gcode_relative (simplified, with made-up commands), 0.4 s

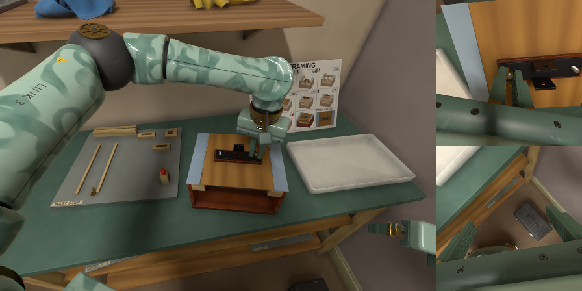R 441 -311 103, 42 1 -91, 0 -100 -1, 110. L 523 47 166, 1 0 -100, 6 100 0, 11. Base. Head 20 46. Camera 164 28 550, 65 24 -72, 34 -94 0

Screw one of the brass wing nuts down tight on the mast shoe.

T2 G91 G1 X0.3 Y-0.1 Z-0.2 A-0.1 B0.0 C-48.2 S0.0
